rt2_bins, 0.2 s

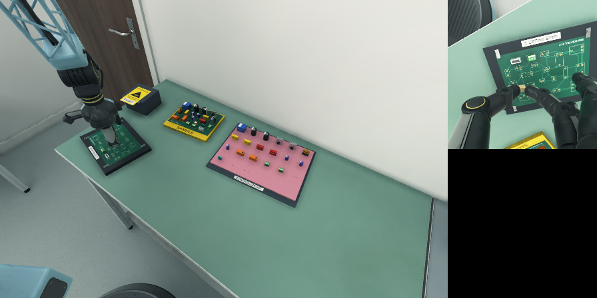R 634 30 76, 1 1 -100, 86 51 2, 7, tips 0 -16 175, 30 95 176, 0 14 178, -30 97 176. Camera 96 -399 674, 66 4 -75, 7 -100 1

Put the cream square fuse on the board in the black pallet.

0 130 153 117 127 128 166 255 128 128 128 128 128 128 128 128 128 128 128 128
